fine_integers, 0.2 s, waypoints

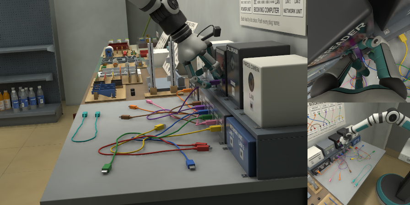R 799 328 147, 54 0 -84, -84 -2 -54, 48, tips 0 28 100, 19 -16 141, 23 25 143, -19 29 151, -21 -11 149. Base. Camera 565 -905 379, 4 97 -23, 100 -6 -7
79940,32802,14681,-19154,18811,-5573,4845,0,2787,9999,1891,-1618,14059,2324,2514,14277,-1855,2917,15140,-2106,-1070,14888,0,0,0

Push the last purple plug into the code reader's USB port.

79045,32902,14484,-19518,19264,-4989,4891,0,2777,10006,2290,-1527,14303,2428,2628,14276,-1919,2884,15123,-2214,-1023,14861,11,1,-1
